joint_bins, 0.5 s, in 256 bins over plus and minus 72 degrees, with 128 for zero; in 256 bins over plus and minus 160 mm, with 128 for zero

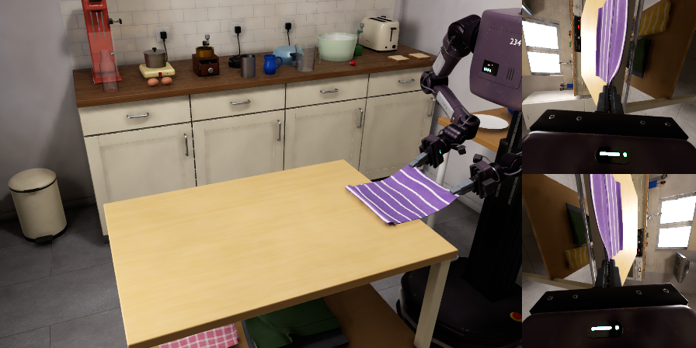R joints -17 40 -73 117 66 -11 -74, 312 -97 871, 92 13 -37, 37 0 93, 2. L joints -16 42 -74 118 66 -11 -73, 315 106 872, 92 -14 -36, -37 0 -93, 2. Torso joints 789. Base. Camera 1353 1028 1597, -33 -82 -47, -93 38 0

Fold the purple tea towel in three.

127 128 127 128 129 129 127 0 127 128 128 128 129 129 128 11 128 125 128 128
